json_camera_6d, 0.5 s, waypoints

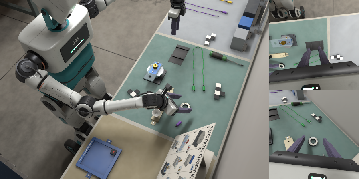R 247 70 1379, 70 7 71, 46 71 -53, 83. L 223 -327 1505, 7 57 82, 41 -76 50, 35. Base. Camera 1243, -6 -57 -82
{"right": {"position": [0.247, 0.070, 1.379], "rotation": [0.540, -0.705, -0.460, 0.465, 0.706, -0.535], "gripper": 0.083}, "left": {"position": [0.223, -0.327, 1.505], "rotation": [-0.909, -0.302, 0.287, 0.411, -0.761, 0.502], "gripper": 0.035}, "base": [0.000, 0.000, 0.000]}

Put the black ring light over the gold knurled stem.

{"right": {"position": [0.262, 0.084, 1.413], "rotation": [0.543, -0.700, -0.464, 0.457, 0.710, -0.536], "gripper": 0.070}, "left": {"position": [0.223, -0.327, 1.505], "rotation": [-0.909, -0.300, 0.288, 0.410, -0.764, 0.499], "gripper": 0.035}, "base": [0.000, 0.000, 0.000]}
